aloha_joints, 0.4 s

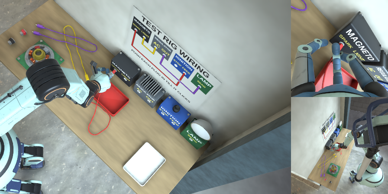R joints -28 38 122 152 42 -98, 458 363 56, 49 66 -56, 85 -49 18, 39, tips 0 -42 147, -18 -3 135, 15 -18 128. Torso joints 287. Base. Camera 361 -276 1476, 16 34 -92, 99 -4 16
[-0.496, 0.668, 2.130, 2.650, 0.739, -1.715, 0.28, 0.000, -0.042, 0.147, -0.018, -0.003, 0.135, 0.015, -0.018, 0.128, 0.287, 0.000, 0.000, 0.000]

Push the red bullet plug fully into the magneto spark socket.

[-0.496, 0.675, 2.116, 2.651, 0.737, -1.713, 0.28, 0.000, -0.062, 0.147, -0.001, 0.000, 0.146, -0.018, 0.010, 0.147, 0.287, 0.000, 0.000, 0.000]
